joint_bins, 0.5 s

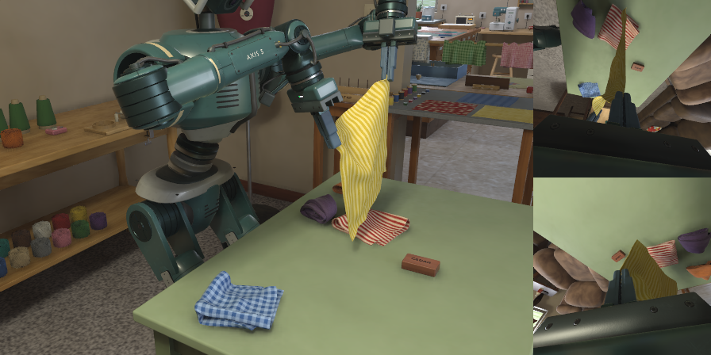R joints 100 46 -80 123 87 -86 16, 427 -118 1077, 35 18 -92, -84 50 -22, 2. L joints 105 44 -73 103 -70 90 163, 442 112 1171, 15 -38 -91, 98 16 10, 2. Torso joints 389. Base. Camera 849 -977 1362, -52 78 -35, 83 55 -2

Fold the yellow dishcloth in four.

138 119 136 113 166 102 86 0 112 152 136 153 141 114 117 0 128 128 128 128
